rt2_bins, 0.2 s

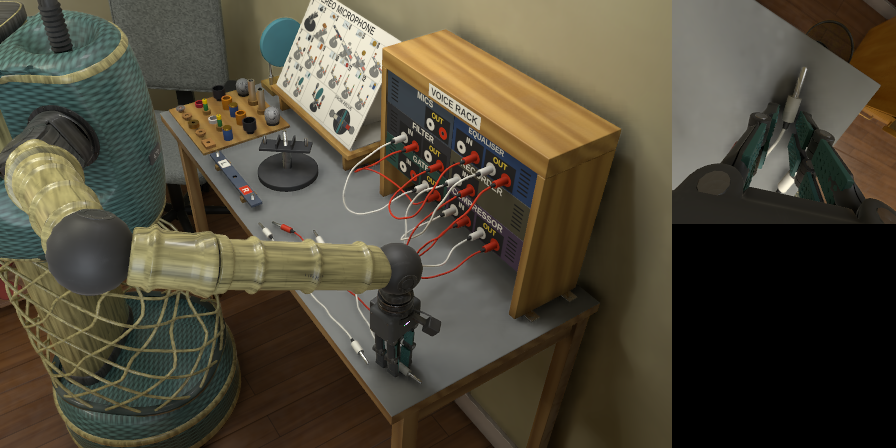R 796 -407 819, 1 -1 -100, -62 -79 0, 23. Camera 834 -1209 1827, -13 75 -65, 99 15 -3

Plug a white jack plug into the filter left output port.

0 128 128 128 128 128 128 255
